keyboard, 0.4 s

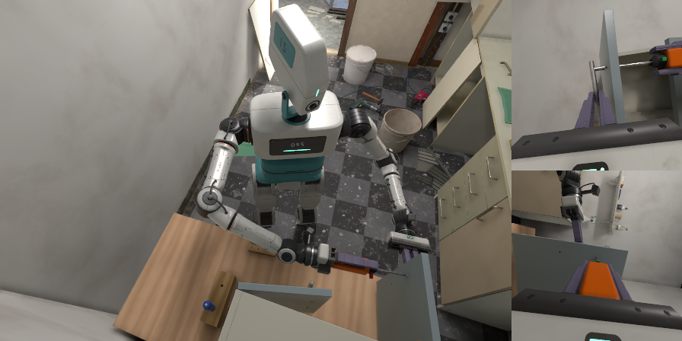R 306 863 208, 98 0 -21, 0 -100 1, 42. L 458 930 180, -24 -26 -94, -97 -3 25, 12. Base. Camera 1187, -5 83 56, 100 6 0

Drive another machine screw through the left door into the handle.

R> d8 r2 w1 x10 L> a11 r3 w3 k1 e2 x12
